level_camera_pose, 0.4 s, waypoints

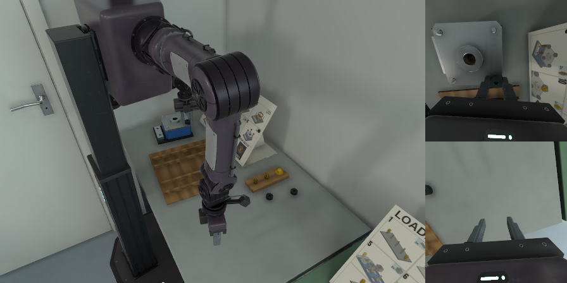R -7 755 509, 0 100 0, 18 0 -98, 48. L -138 750 1138, 0 100 -1, 98 0 22, 27. Base. Camera 1590, -1 61 79, 100 2 0
R498689377500600500518500402048 L466688534500600499598500522027 B500500500

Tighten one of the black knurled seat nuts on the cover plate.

L465687535500600499600500504037
